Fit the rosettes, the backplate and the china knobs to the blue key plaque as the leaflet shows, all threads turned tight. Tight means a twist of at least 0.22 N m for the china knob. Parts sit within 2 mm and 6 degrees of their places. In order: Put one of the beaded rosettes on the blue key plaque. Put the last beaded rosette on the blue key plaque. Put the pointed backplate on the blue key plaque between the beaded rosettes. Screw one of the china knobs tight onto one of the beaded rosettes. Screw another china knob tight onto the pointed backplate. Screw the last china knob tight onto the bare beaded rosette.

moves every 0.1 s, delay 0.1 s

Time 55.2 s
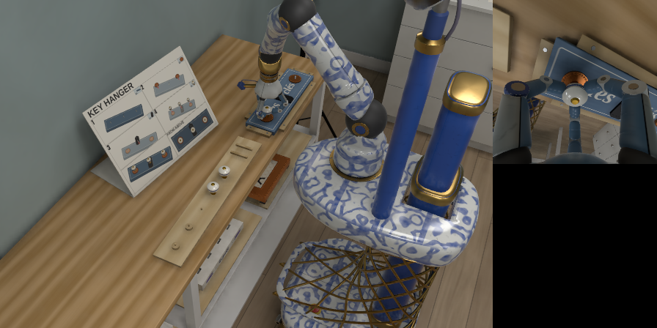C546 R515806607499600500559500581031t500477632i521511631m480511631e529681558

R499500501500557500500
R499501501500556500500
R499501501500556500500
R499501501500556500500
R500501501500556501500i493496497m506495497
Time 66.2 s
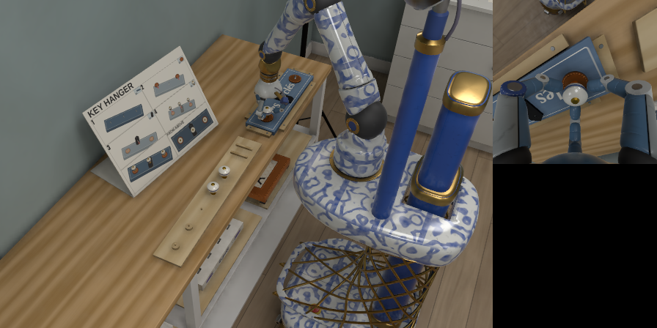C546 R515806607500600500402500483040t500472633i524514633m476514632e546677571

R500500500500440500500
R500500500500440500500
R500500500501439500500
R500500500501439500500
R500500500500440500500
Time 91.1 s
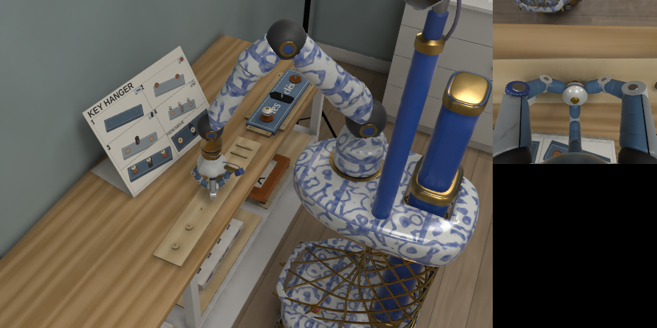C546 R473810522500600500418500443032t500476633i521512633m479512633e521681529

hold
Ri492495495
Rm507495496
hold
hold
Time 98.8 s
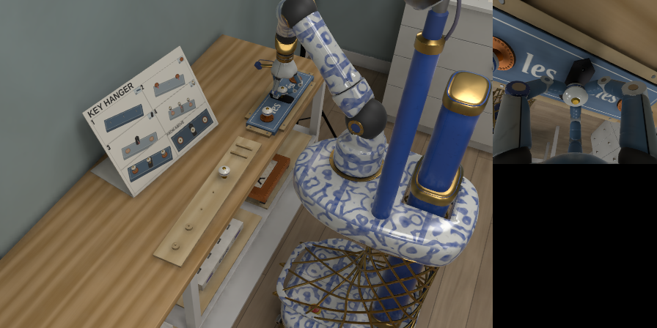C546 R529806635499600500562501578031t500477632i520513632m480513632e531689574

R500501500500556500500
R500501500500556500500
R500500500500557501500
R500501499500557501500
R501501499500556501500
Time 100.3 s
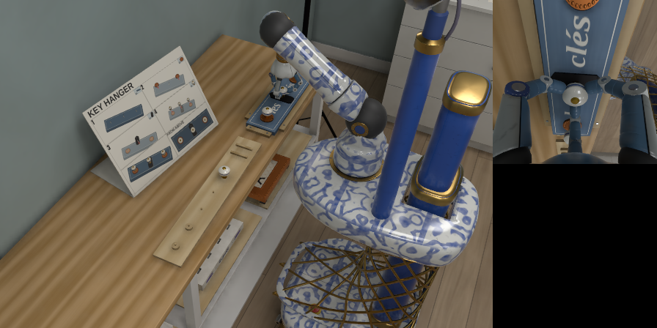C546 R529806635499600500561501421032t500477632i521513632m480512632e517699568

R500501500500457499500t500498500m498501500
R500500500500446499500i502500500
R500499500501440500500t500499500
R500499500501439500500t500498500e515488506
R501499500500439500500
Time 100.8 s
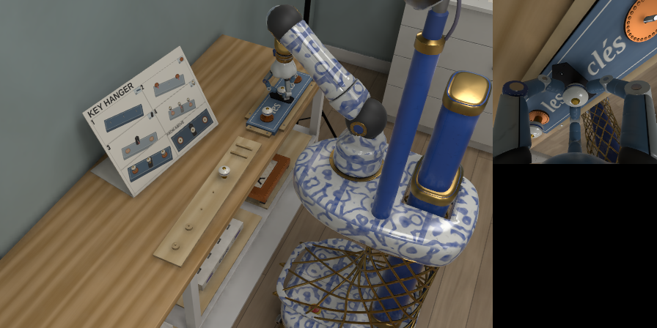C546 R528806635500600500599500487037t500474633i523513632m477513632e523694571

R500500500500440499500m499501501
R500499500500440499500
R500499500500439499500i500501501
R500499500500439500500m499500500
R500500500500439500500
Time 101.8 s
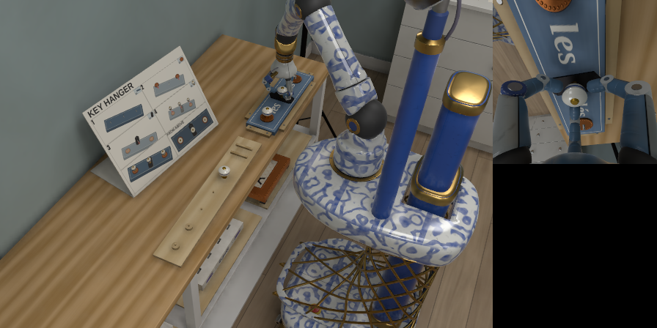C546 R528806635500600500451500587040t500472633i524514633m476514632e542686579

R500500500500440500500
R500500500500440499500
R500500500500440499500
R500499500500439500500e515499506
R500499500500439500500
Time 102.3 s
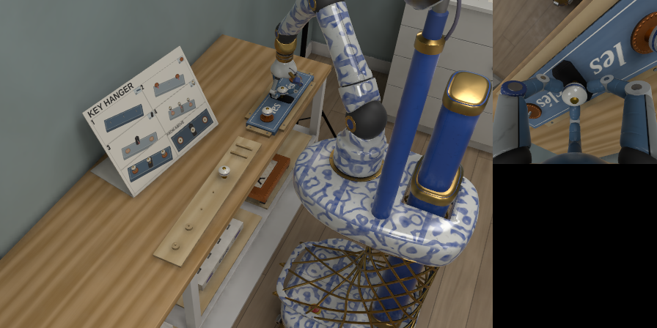C546 R528806635500600500400500495040t500472633i524514633m476514632e551684584

R500500500500440500500
R500500500500440500500
R500500500501439500500
R500500499501439500500
R500500499500440500500
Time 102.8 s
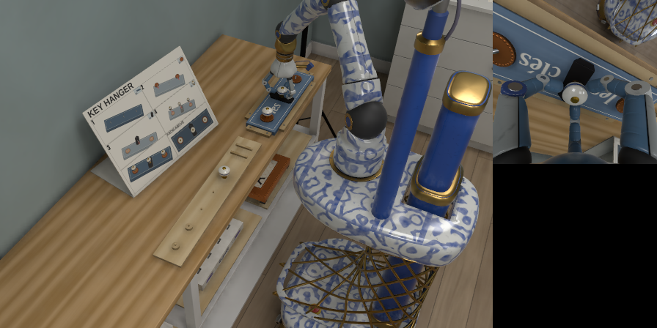C546 R528806635500600500460500408040t500472633i524514633m476514632e560685588

R500500500500444500500
R500499500500464500500
R500499500500486500500
R500500500
hold
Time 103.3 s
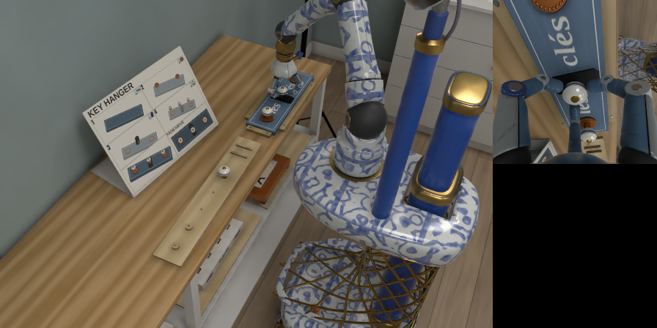C546 R528805635500600500534500406040t500472633i524514633m476514632e567686591

hold
hold
R500500500500501500500t500505500i496497500m504498500
R501500501500504500500
R501500501500513500500t500505500i496497500m504498500
R500499500500524500500t500500499i498499498m501499499
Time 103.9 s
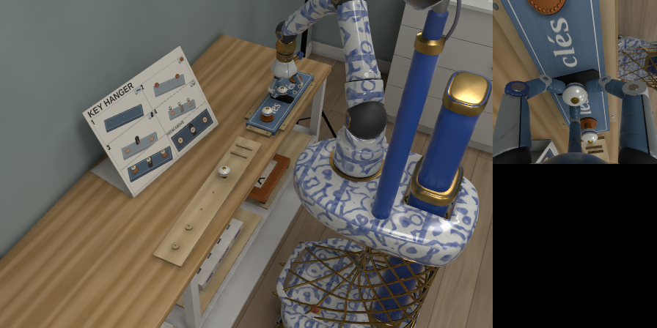C546 R528806635499600500530500405033t500476633i521513633m478513633e567686591

R500499499500540500500t500501498i496497497m504497497
R500500500500554500500t500504497i492496495m506495496
R500499500500560500500t500506497i491496495m507495495
R500499501500561500500m507495496
R500499500500561500500
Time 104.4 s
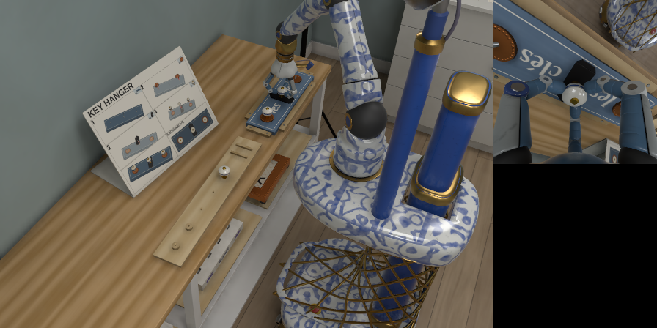C546 R528806635500600500448500415031t500476632i520511632m480512632e561685588

R500499500500561501500
R500499500500561501500
R500499500499561500500
R500499500499561500500e479501491
R500499501500561501500
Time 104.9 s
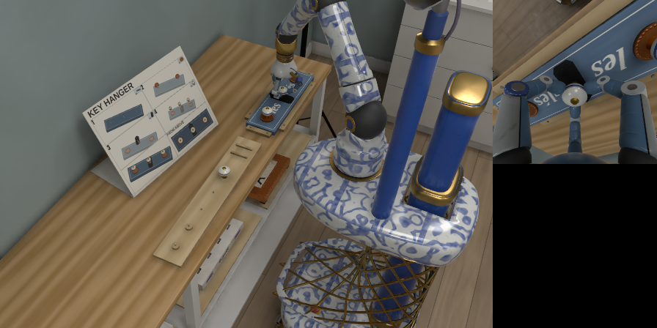C546 R528806635500600500400500509031t500477632i520511632m480512632e551684584

R500498500500561501500
R500498500499561500500
R500499500499561500500
R500499500500561500500
R501498500500561501500
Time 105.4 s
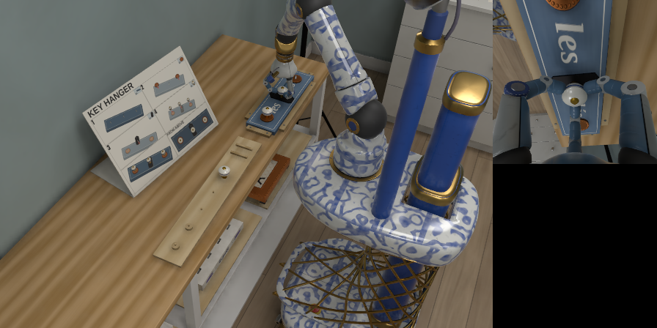C546 R528806635500600500464500593031t500477632i520511632m480512632e541686580

R501499500500561501500
R501499500500561500500
R500498500500561500500i492497496m506494496
R500498500500561500500e480509489
R500499499500561501500
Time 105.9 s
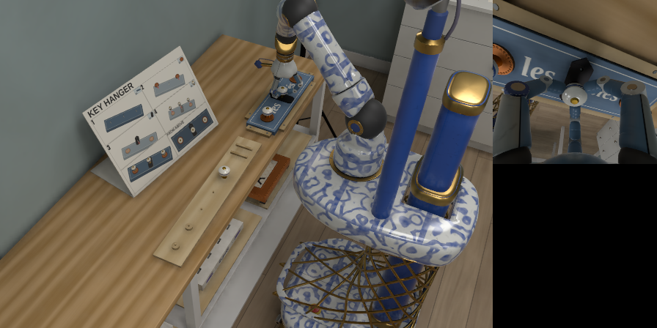C546 R529806636500600500568501574031t500476632i520511632m479512632e532689575

R500499499500561501500
R500499500500561500500
R500499500500561500500
R500499500500561500500
R500499500500561501500
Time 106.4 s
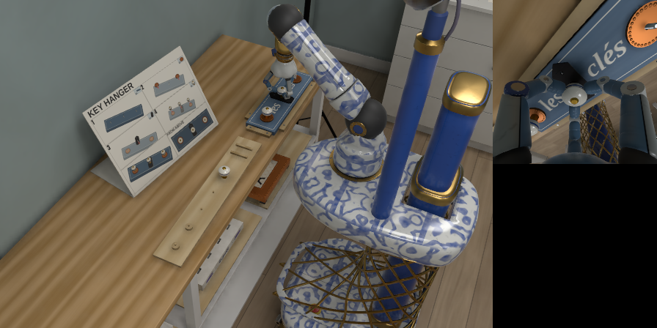C546 R529806635499600500596501472031t500476632i520512632m479511632e523695571

R500498500500556500500e484514492
R501498500500536500500
R500499499500514500500
hold
hold
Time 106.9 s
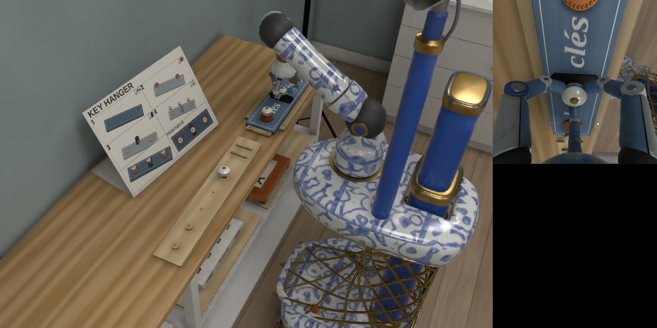C546 R529806636499600500558500419031t500476632i520511632m479511632e517700568

hold
hold
R500498499
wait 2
R500498499500499500500t500502499i496498498m504497498
R500498500500496500500t500501500i499500500m501500500
R500498500500486500500t500499500i501501500m499501500
R500498500500473500500t500499500i501501500m499501500
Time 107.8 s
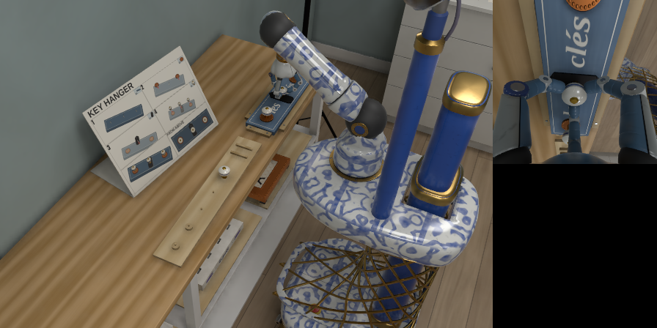C546 R529806635500600500563500422033t500475633i520512633m478512633e517699568

R501499500501458500500t500498499i502501499m498501499
R501499500501446499500t500498499i502501499
R500500499500440499500t500498500m498501500
R500500500500439499500t500499500m500501500e514489507
R500499500500440500500i501500500m500501500
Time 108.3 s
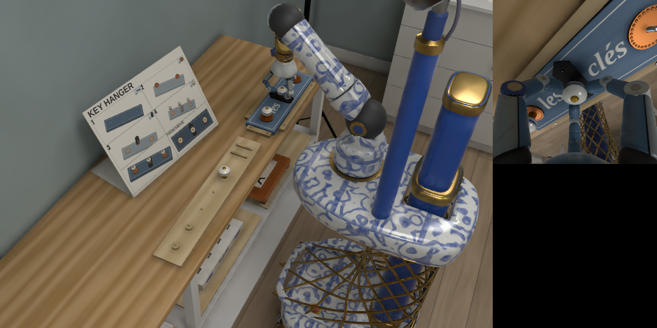C546 R529806635500600500600500498038t500472632i523514632m476513632e523694571

R500499500500440500500i501500500
R500500500500439500500
R500500500501439499500
R500499500501439499500
R500499500500440500500
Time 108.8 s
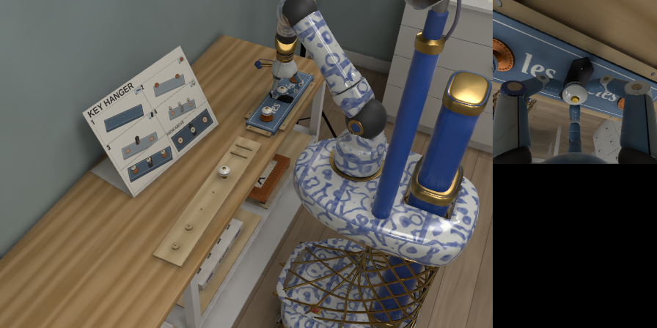C546 R529806635500600500546500589039t500472632i524514632m476514632e532689575

R501500500499440500500
R500500500500439499500
R500500500500439499500
R500500499500440500500
R500499500500440500500
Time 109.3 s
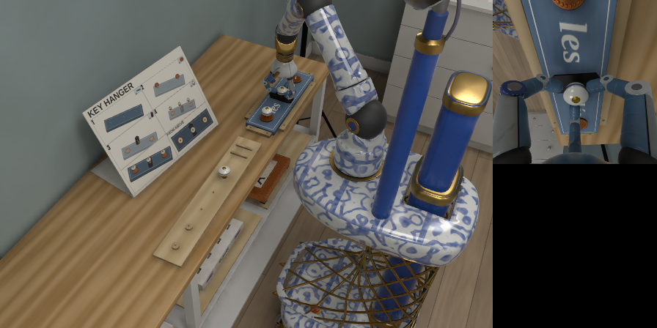C546 R529806635500600500442500581039t500472632i524514632m476514632e542685579

R500499500500440500500e515498506
R500500500500439499500
R500500500500439499500
R500500500500439500500
R500500500500440500500
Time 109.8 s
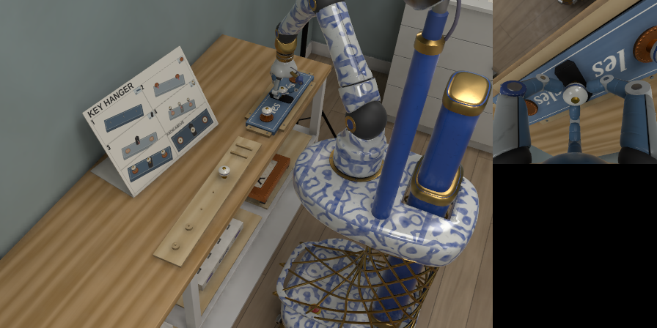C546 R529806635500600500401500484039t500472632i524514632m476514632e551684583

R500500500500440500500
R500500499500440500500
R500500499501439500500
R500500500501439500500
R500500500500440500500
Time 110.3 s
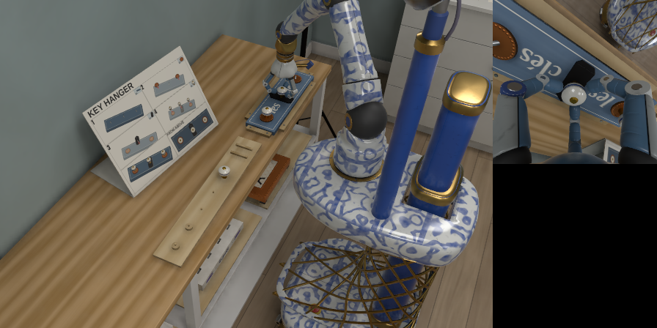C546 R528806635499600500470500405039t500472632i524514632m476514632e560685588

R500500500500444500500
R500500500500464500500
R500500499500486500500
hold
hold
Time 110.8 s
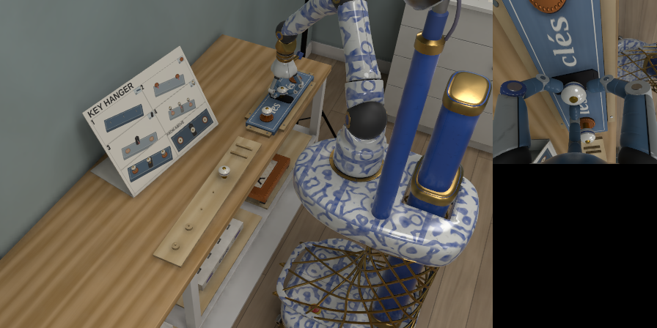C546 R528806635500600500534500406039t500472632i524514632m476514632e567686591

hold
hold
hold
R500501501
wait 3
R499499500500501500500t500503500i498499500m502499500
R499499501500504500500t500505500i496498500m504498500
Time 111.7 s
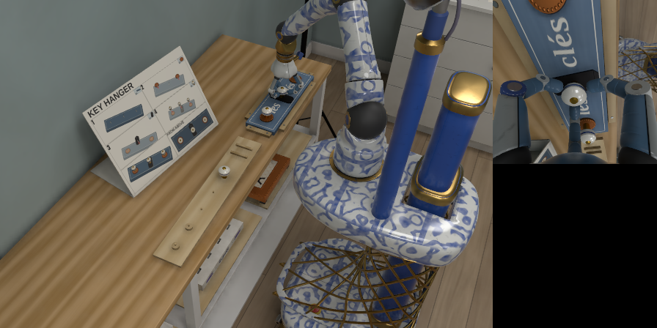C546 R528806635499600500534500406039t500472632i524514632m476514632e567687591

R499500501500513500500m504498501
R499500500500524500500t500499500i500500501m500500501
R500500500500540500500t500501499i497498498m502498498
R500500500500553500500t500503498i493496496m506496496
R500500500500560500500t500506497i491495495m508495495
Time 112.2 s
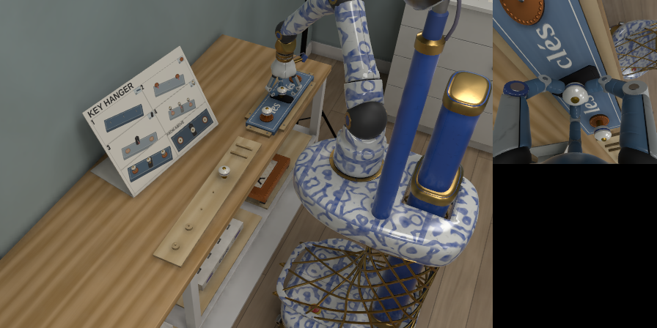C546 R528806636500600500499500400034t500475632i522512633m479513633e564686590

R500499501500561500500i492497496
R500499501500561501500t500506498i491497496m508495496e479497491
R500499501500561501500
R500499500500561500500
R499499500499561500500m507494496
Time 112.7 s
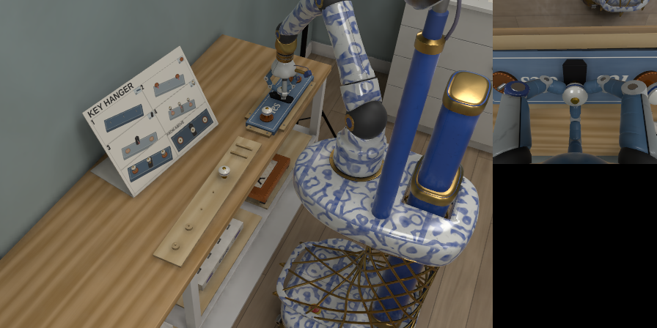C546 R528806636499600500411499455031t500477632i521511632m480512632e554684585

R499499500499561500500
R500499501500561501500
R500499501500561501500
R500499500500561500500
R500499500499561500500
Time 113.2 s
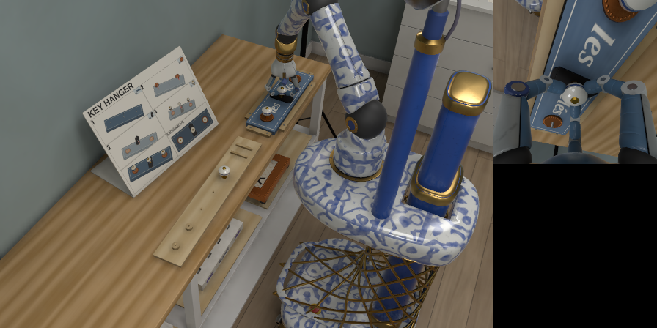C546 R528806636499600500420499560031t500477632i521511632m480512632e545685581

R500499500500561501500
R500499500500561501500
R500499500500561501500
R500499500500561500500
R500499500500561500500
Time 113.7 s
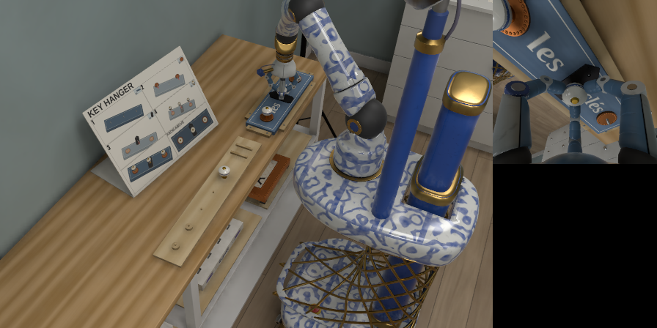C546 R528806636499600500519500598031t500477632i520511632m480512632e536688577

R500499500500561501500e480510490
R500499500500560501500
R500499500500561501500
R500499500500561500500
R500499500500561500500
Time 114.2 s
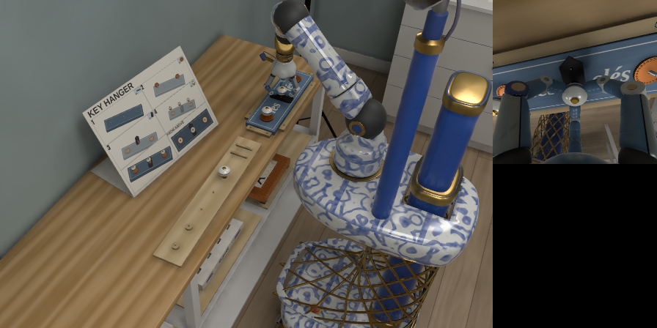C546 R528806636499600500596501527031t500477632i520511632m480512632e526693572

R500499500500561501500
R501499500500561501500i492497496m507495496
R500499500499557500500t500505497
R500499500500536500500m507496496
R500499500500514500500
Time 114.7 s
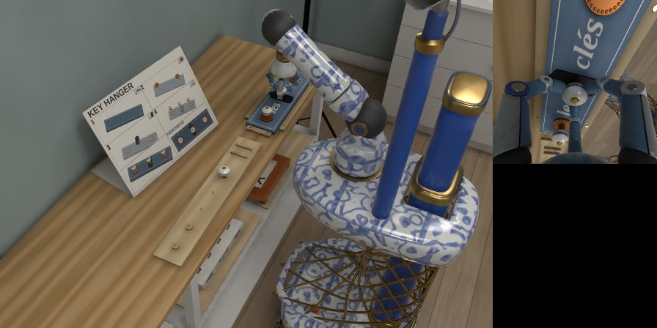C546 R528806636500600500568500427031t500477632i520511633m480512632e518699569

hold
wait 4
R500498499
hold
hold
hold
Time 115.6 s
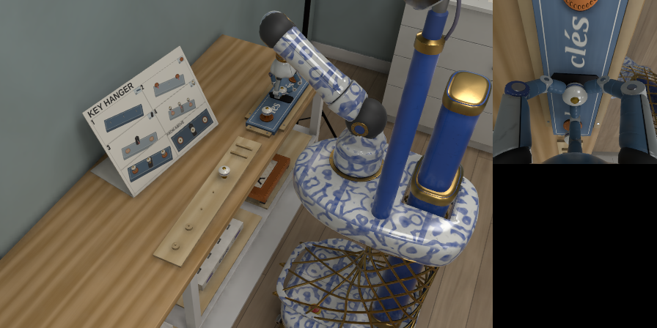C546 R528806636500600500559500419031t500477632i520511633m480512632e517700568

R500498500500499500500t500502498i496499498m504498498
R500498500500496500500t500499500i499500500m501500500
R500498500500486500500i501500500m499500500e501498500
R500499500501473500500t500499500i501500500m499501500
R500499500501458500500t500498499i502501499m499501499
R501500500500446500500t500497500i502501500m498502500
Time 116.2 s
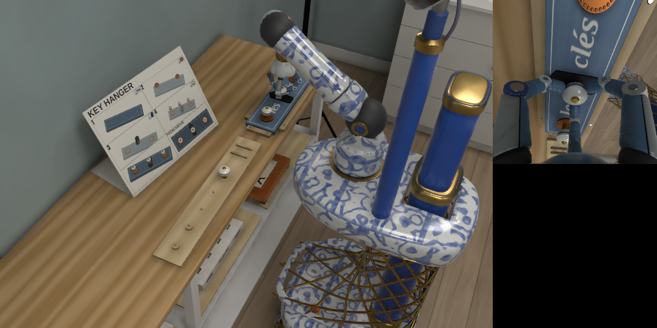C546 R528806636500600500574500433034t500475632i522513633m478513633e518699569

R500500500500440499500i502501500m498501500
R500500500500439499500i502501500
R500499500501440499500
R500499500500440500500
R500500500500439500500
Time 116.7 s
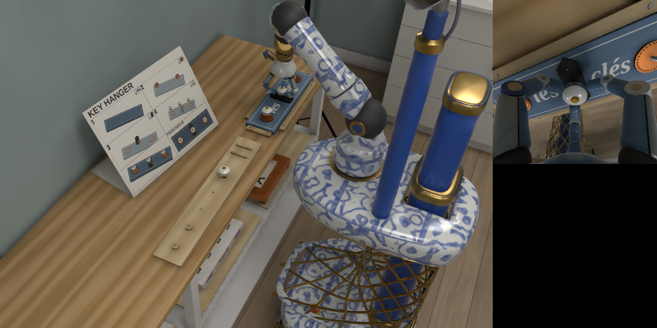C546 R528806636500600500595500530040t500472632i524514633m476514633e526692573

R500500500500439500500
R500499500500439499500e515493507
R500499500500440499500
R500500500500440500500
R501500500500439500500
